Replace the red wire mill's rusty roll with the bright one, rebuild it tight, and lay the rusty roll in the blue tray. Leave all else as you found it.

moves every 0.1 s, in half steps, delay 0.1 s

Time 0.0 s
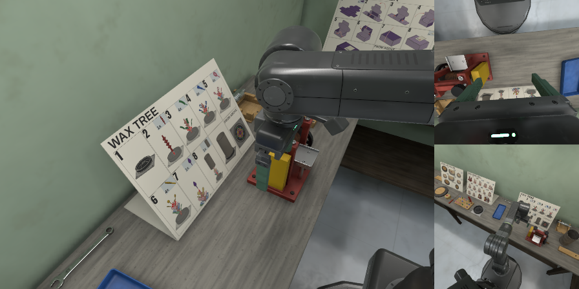C544 R525601336500600500446500416110e599516287

hold
R500496500
R500484500e500484500
R502470500e500468500
R502456500e500458500
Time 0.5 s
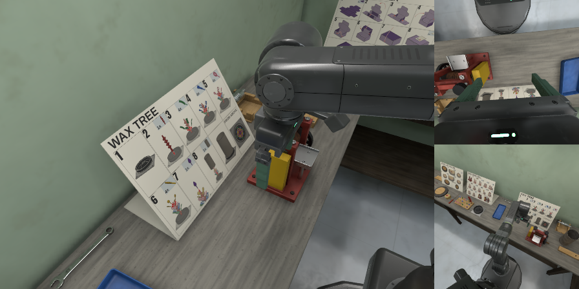C544 R525597336500600500446500416110e599513287

R500448500e502458500
R500448500e502458500
R502456498e502458500
R502460500e500458500
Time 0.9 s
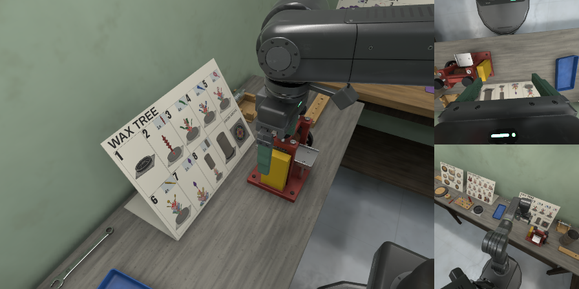C544 R525587336500600500446500416110e600504287

R500458500e500458500
R500458500e500458500
R500460498e500458500
R502458500e500458500
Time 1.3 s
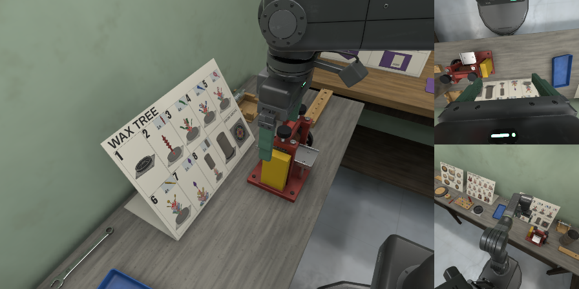C544 R525578336500600500446500416110e600495287

R502458500e500458500
R500464500e498458500
R500480500e496466502
hold
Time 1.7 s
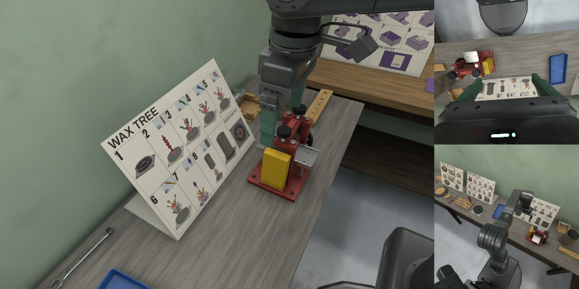C544 R525571336500600500446500416110e599486287

hold
hold
hold
hold
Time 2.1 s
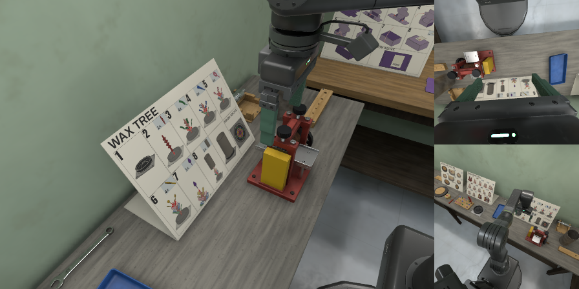C544 R525571336500600500446500416110e599486287

R509502516500528500460
R518508531500560500460
R526514547500584500460
R531516556500600500460
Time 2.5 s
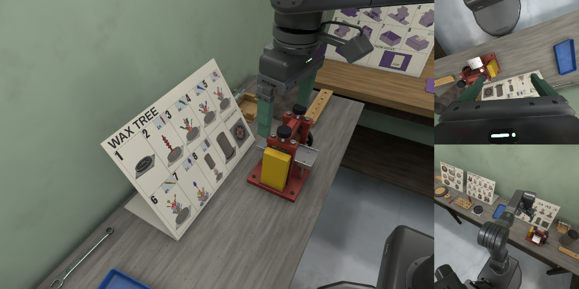C544 R528573342500600500419500442084e598486288

R533516560500608500460
R533516560502608500500
R533518560502608500500
R533520560500610500500
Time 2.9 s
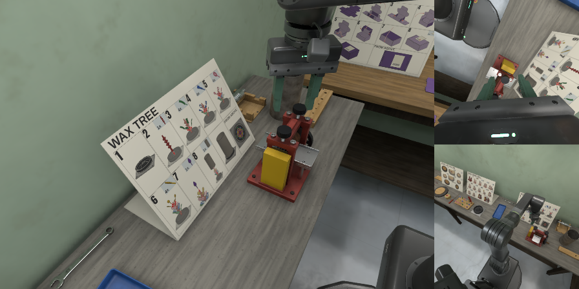C544 R535577355500600500402500518044e595487292

R531520560500610500500
R531520558500608500500
R533520558502608498500
R533520560502610498500
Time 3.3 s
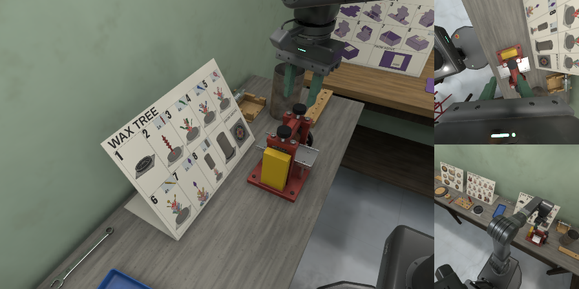C544 R542581368500600499446501584044e591488298

R533522560502610500500
R533524558500608500500
R533526556500608500500
R529528557502604500500
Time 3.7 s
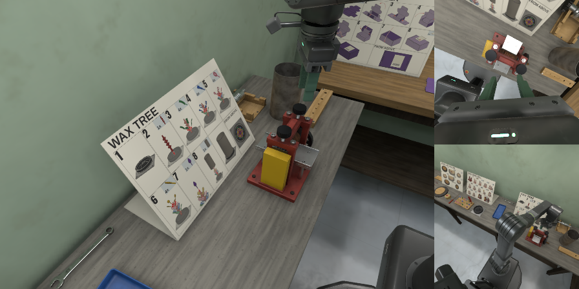C544 R549586381500600499524501597044e588490307

R524526543502578500500
R515522525502550500500
R507512510502524500500
hold
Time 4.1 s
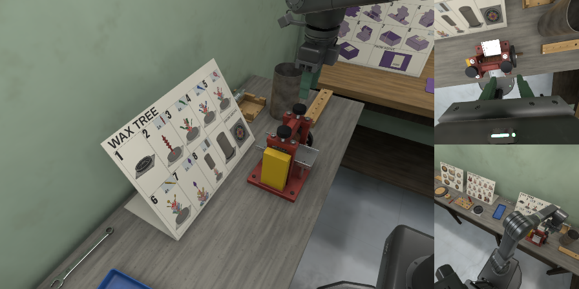C544 R552591388500600500561500579044e586491312

hold
R502498498500500500500
hold
hold
hold
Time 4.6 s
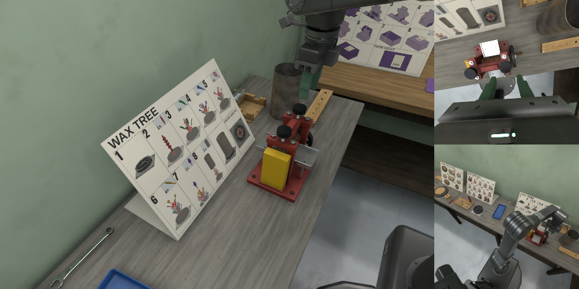C544 R553591388500600500562500579044e586491312

hold
R500498496
hold
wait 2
R498510500
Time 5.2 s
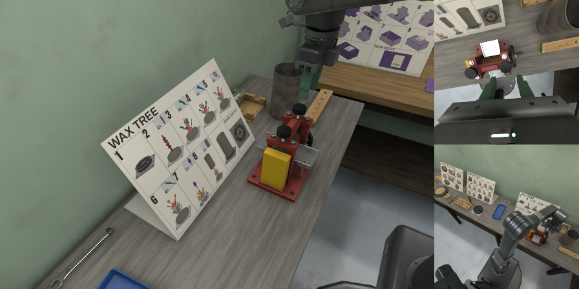C544 R552591388500600500562500579044e586491312

R492524502
R488536505500498498500
R490542505
R492542502
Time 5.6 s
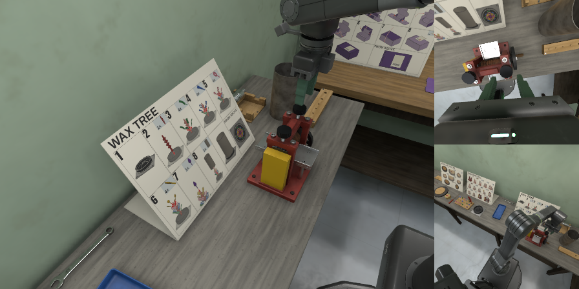C544 R550598389501600500561500579044e582493316

R496536500
R500530498
R502522498
R502512498
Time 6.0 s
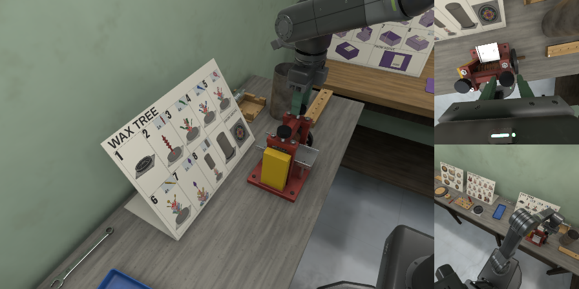C544 R550605389501600500561500579044e580495319

hold
hold
hold
R500498498500500500479
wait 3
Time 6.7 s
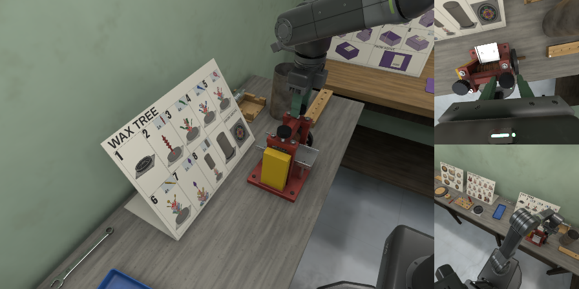C544 R550606389501600500561500579038e580495319

hold
hold
R500498498500474500500
R500498498500426502500
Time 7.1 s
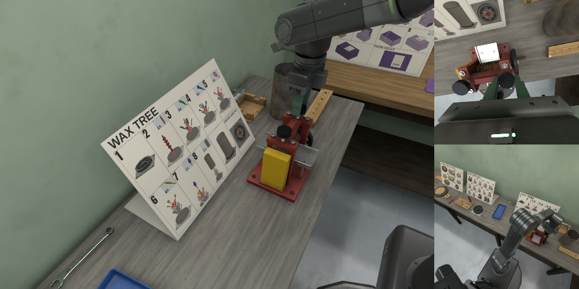C544 R550606389501600500555500583033e580495319

R500498498500392502500
R500498498500382500500
R500498498500382502500
R500498498500382502500
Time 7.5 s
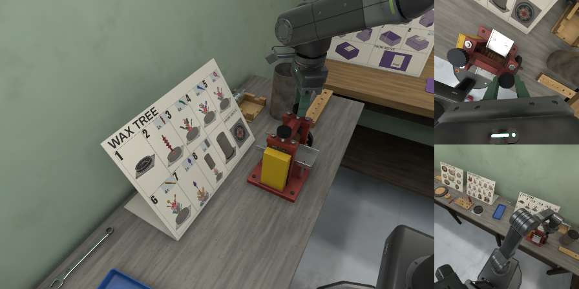C544 R550606389500600500476500597033e580495319

R500498498500382500500
R500498496500382500500
R500498496500382500500
R500498496500382500500
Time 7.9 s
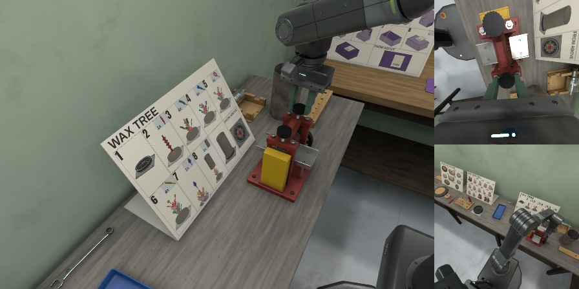C544 R550606389500600500410500544033e580495319

R500498496500382500500
R500498496500382500500
R500498496500382500500
R502498496500382500500
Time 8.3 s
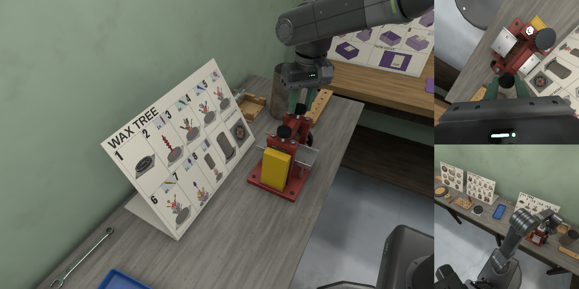C544 R550606389500600500409500459033e580495319

R502498496500382500500
R502498496500382500500
R502498496500382500500
R502498496500382500500
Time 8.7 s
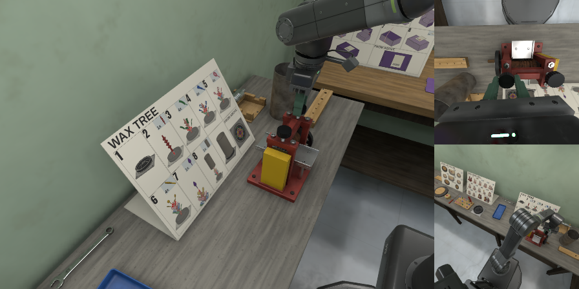C544 R550606389500600500473500404033e580495319

R502498496500380500500
R502498496500380500500
R502498496500382500500
R502498498500382500500
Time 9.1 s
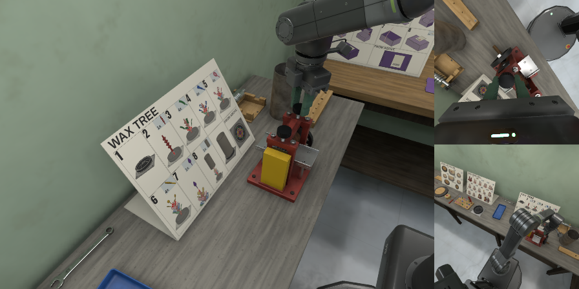C544 R550606389500600500557500418033e580495319

R502498498500382500500
R502498498500382500500
R502498498500382500500
R502498498500382500500
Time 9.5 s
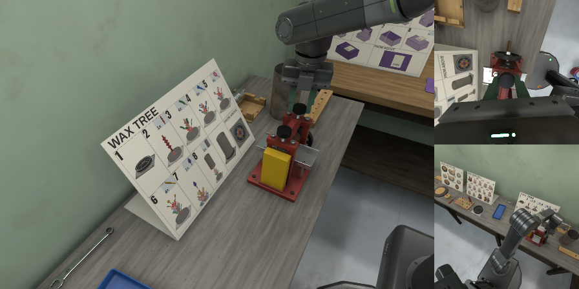C544 R550606389500600500598500480033e580495319

R500498498500408500500
R500498498500454500500
hold
hold
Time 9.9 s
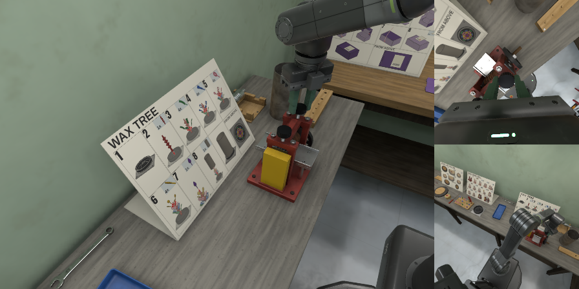C544 R550606389500600500595500532033e580495319

R502498498500500500511
hold
hold
hold
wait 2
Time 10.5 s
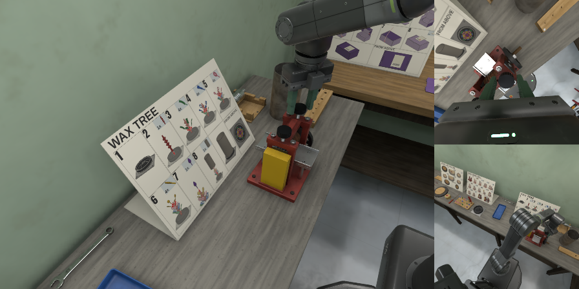C544 R550606389500600500595500532044e580495319

R500500498500508500500
R500500498500548500500
R500498498500592500500
R500498498502614500500
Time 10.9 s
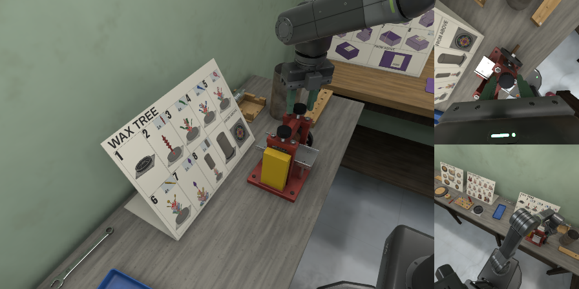C544 R550606389500600499600500498044e580495319

R500498498502618500500
R502498496500618500500
R502498498498618500500
R500500498500618500500
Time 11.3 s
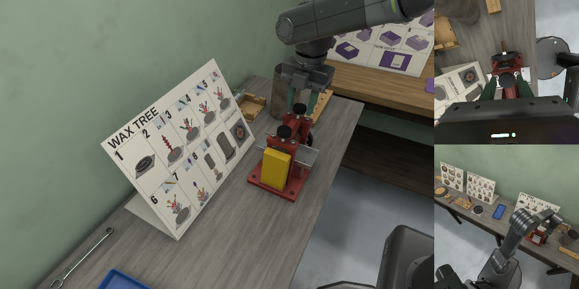C544 R550605389500600500563500422044e580495319

R500500498500618500500
R500498498500618500500
R502498498500618500500
R502498498500618500500
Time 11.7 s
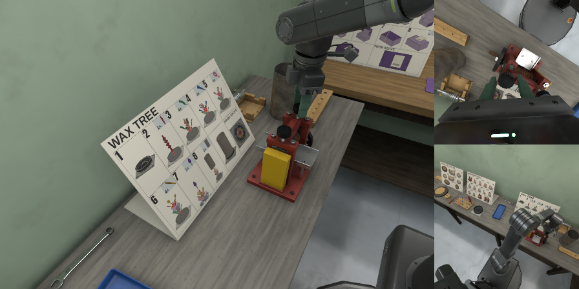C544 R550606389500600500480500402044e580495319

R500498498500618500500
R500498498500618500500
R500500498500618500500
R502500498500618500500
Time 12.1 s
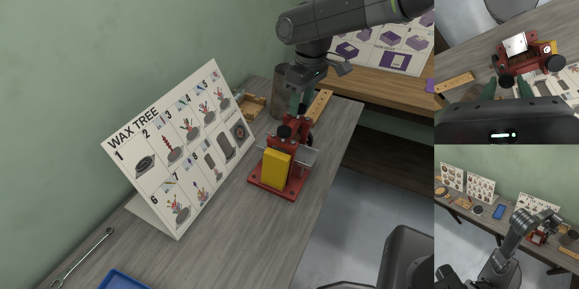C544 R550606389500600500412500452044e580495319

R502498498500618500500
R502498498500618500500
R500498498500618500500
R500500498500618500500
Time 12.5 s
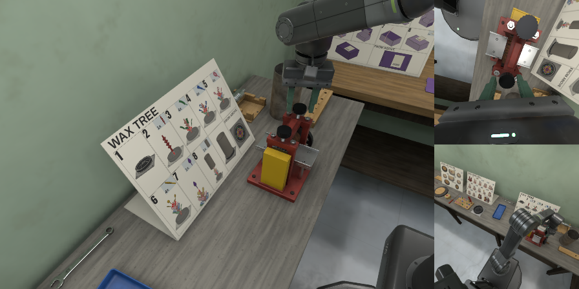C544 R550605389500600500407500537044e580495319

R500500498500618500500
R502498498500618500500
R502498498502618500500
R500498498502618500500
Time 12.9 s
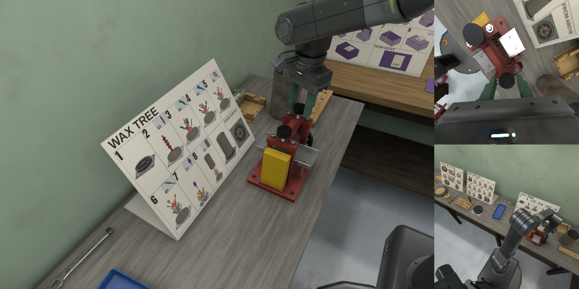C544 R550606389501600500469500595044e580495319

R500498498500618500500
R500498498500618500500
R502500498502610500500
R502500498502568500500
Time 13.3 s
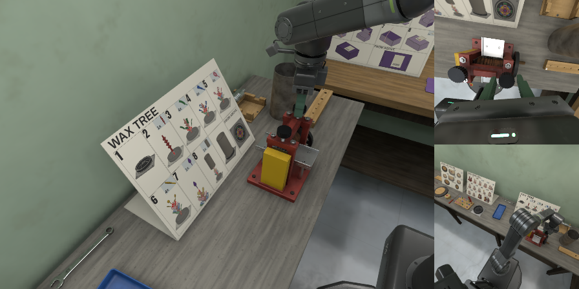C544 R550605389501600500543500590044e580495319

R500498498500526500500
R500498498
hold
R502498498500498500480
hold
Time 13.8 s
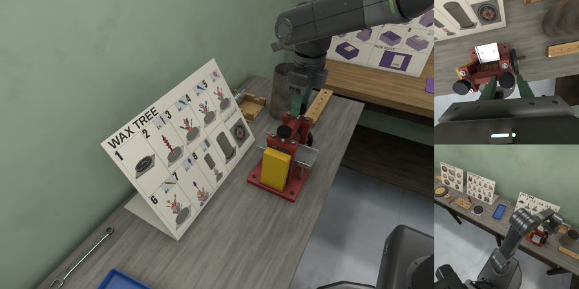C544 R550606389501600500561500579044e580495319

hold
R500500498
hold
hold
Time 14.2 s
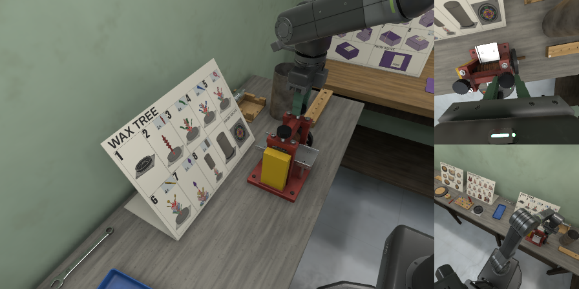C544 R550605389501600500561500580033e580495319

R500500498500492502500
R500500498500452502500
R500500498500408500500
R500500498500386500500
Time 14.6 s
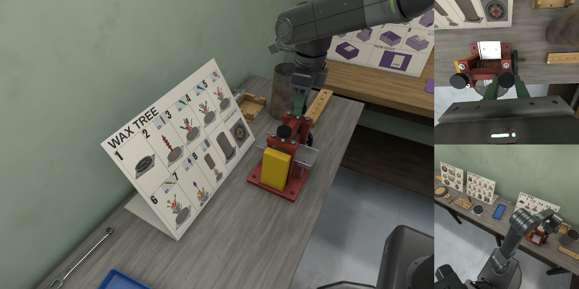C544 R550605389501600500530500595033e580495319

R500500498500382502500
R500500498500382502500
R500500498500382500500
R500500496500382500500
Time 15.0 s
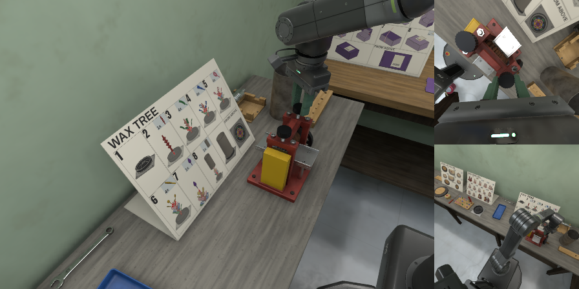C544 R550605389500600500446500584033e580495319

R500500496500382500500
R500500496500382500500
R500500496500382500500
R500500496500382500500
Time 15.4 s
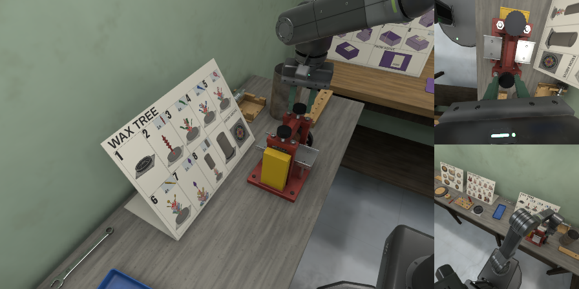C544 R550605390500600501401500513033e580494319

R500500496498382500500
R502500496500382500500
R502500496500382500500
R502500496500382500500
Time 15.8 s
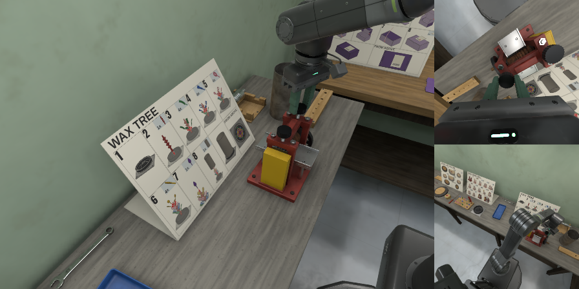C544 R550605389499600500420500440033e580494319

R502500496500382500500
R502500496500382498500
R502500496500382498500
R502500496500382500500
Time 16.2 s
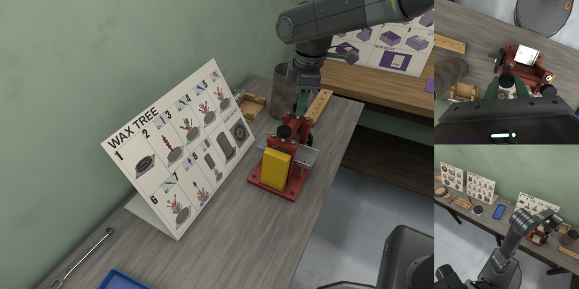C544 R550605389500600500494500400033e580494319

R502500496500382500500
R502500498500382500500
R502500498500382500500
R502500498500382500500
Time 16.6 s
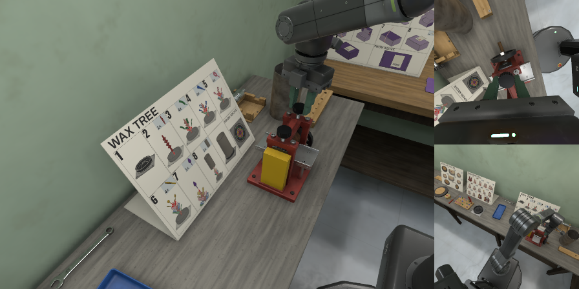C544 R550605389500600500580500440033e580495319

R502500498500382500500
R502500498500382500500
R502500498500390500500
R500500498500430500500
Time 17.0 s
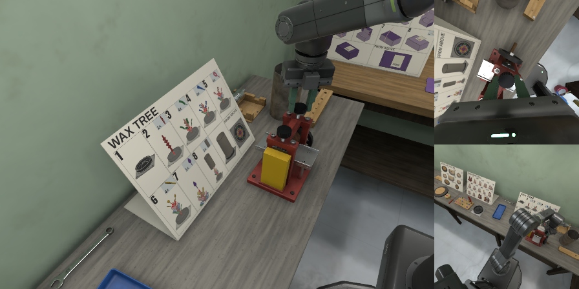C544 R550605389500600500599500512033e580495319

R500500498500474500500
hold
hold
R500500498500500500510
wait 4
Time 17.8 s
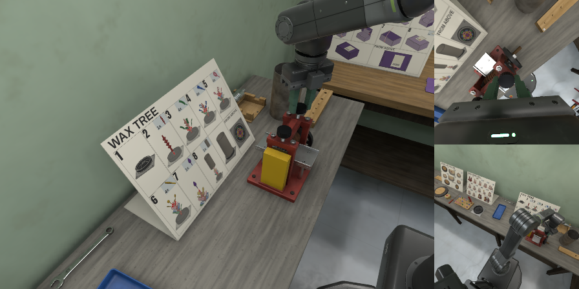C544 R550605389500600500595500532033e580495319

hold
hold
R502498498
R502498498500508500500
R502498498502548500500
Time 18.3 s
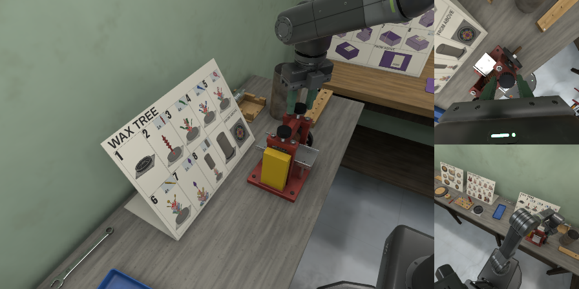C544 R550605389500600499595500532043e580495319

R500498498502592500500
R500498498500614500500
R500498498500618500500
R502500498500618500500
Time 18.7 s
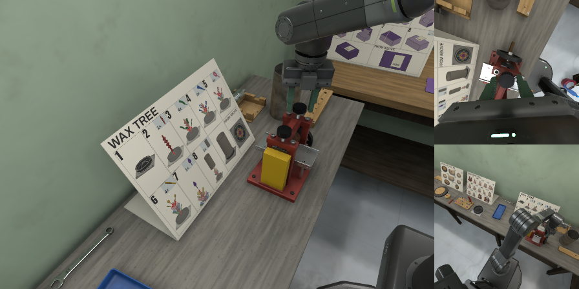C544 R550605389500600500594500466043e580495319

R502500498500618500500
R500498498500618500500
R500498498500618500500
R500498498500618500500
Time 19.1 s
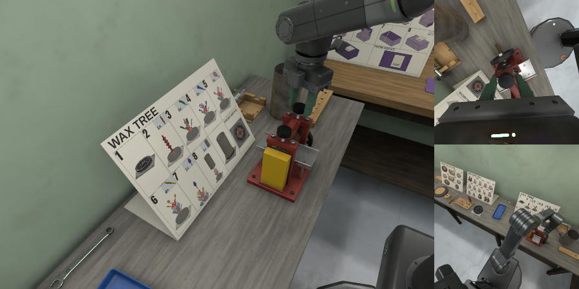C544 R550605389500600500534500406043e580495319

R502498498500618500500
R502498498500618500500
R500500498500618500500
R500500498500618500500
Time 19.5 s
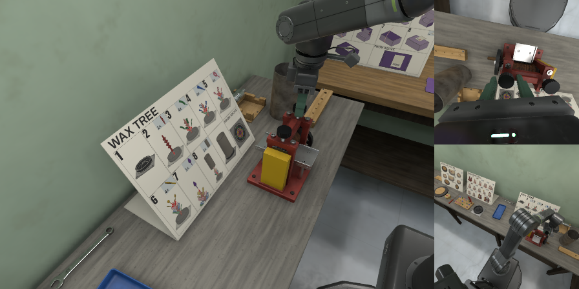C544 R550605389500600500449500414043e580494319

R500498498500618500500
R502498498500618500500
R502498498500618500500
R500500498500618500500
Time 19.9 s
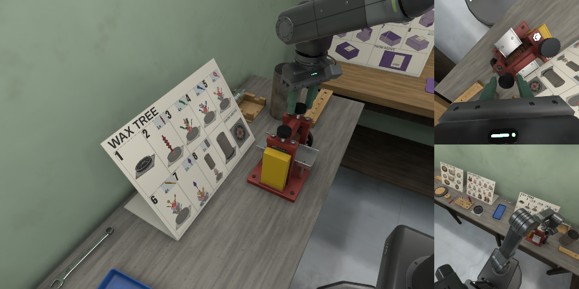C544 R550605389500600500401500484043e580494319

R500498498500618500500
R500498498500618500500
R502498498500618500500
R502500498500618500500
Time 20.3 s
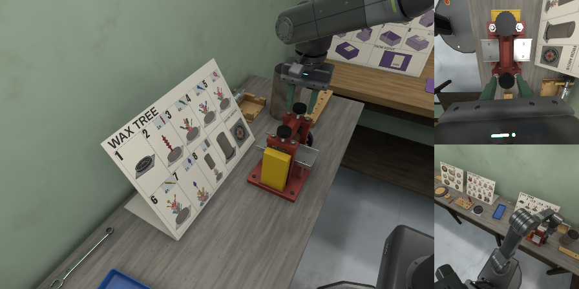C544 R550605389500600500424500565043e580495319

R500500498500618500500
R500498498502618500500
R500498498502618500500
R502498498500618500500
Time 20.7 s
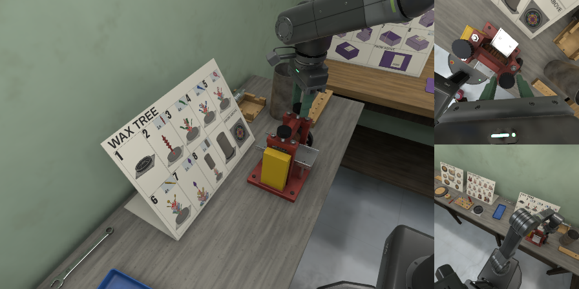C544 R550605389500600500502500600043e580494319

R502500498500610500500
R502500498500568500500
R500498498500524500500
hold
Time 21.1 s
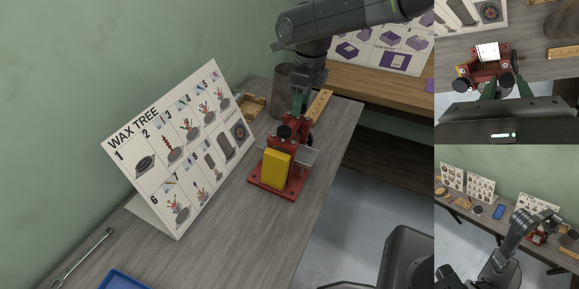C544 R550605389500600500560500580043e580495319

hold
R502500498500500500480
hold
hold
R500498498
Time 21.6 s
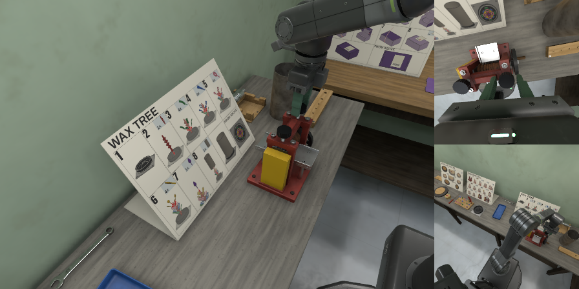C544 R550605389500600500561500579034e580495319

hold
hold
R500498498502492500500
R500498498502452500500
R500498498500408500500
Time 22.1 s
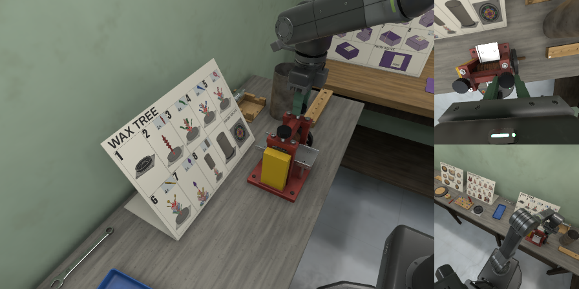C544 R550605389501600500549500587033e580495319

R500498498500386500500
R500498498500382502500
R500498498500382502500
R500498496500382500500
